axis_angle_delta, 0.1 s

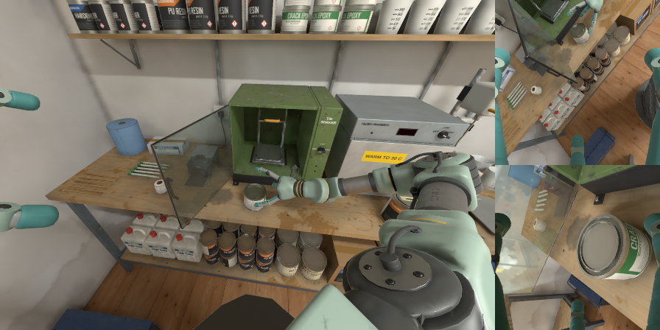R 496 -439 130, 87 28 -42, -40 -12 -91, 142, tips 0 -82 147, 71 41 147, -71 41 147. L 349 54 531, 27 -72 -65, -95 -32 -4, 142, tips 0 82 147, 71 -41 147, -71 -41 147. Camera 95 -54 648, 64 -48 -59, -60 -80 0

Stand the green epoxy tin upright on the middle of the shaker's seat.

right position: -0.3 -0.1 -0.8; rotation: -0.24 0.65 -0.72 0.5
left position: 0.0 0.0 0.0
